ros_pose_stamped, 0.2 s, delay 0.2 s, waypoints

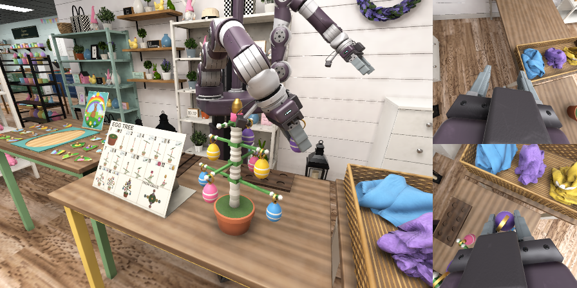R 636 -132 1078, 11 58 -81, 99 -16 2, 39. L 352 412 1224, 68 30 -67, 41 -91 1, 60. Base. Camera 1042 -483 1269, -88 29 -36, 32 95 -1
right_pose: {position: {x: 0.6362, y: -0.1316, z: 1.0779}, orientation: {x: -0.721, y: -0.621, z: -0.242, w: 0.191}}
right_gripper: {position: 0.0394}
left_pose: {position: {x: 0.3522, y: 0.4116, z: 1.2239}, orientation: {x: -0.894, y: -0.192, z: -0.397, w: 0.081}}
left_gripper: {position: 0.0596}
base: {forward: 0.0000, left: 0.0000, turn_left: 0.000}

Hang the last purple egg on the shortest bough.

right_pose: {position: {x: 0.6475, y: -0.2286, z: 1.0921}, orientation: {x: -0.714, y: -0.626, z: -0.244, w: 0.196}}
right_gripper: {position: 0.0296}
left_pose: {position: {x: 0.3523, y: 0.4113, z: 1.2240}, orientation: {x: -0.894, y: -0.190, z: -0.397, w: 0.082}}
base: {forward: 0.0002, left: 0.0003, turn_left: 0.001}
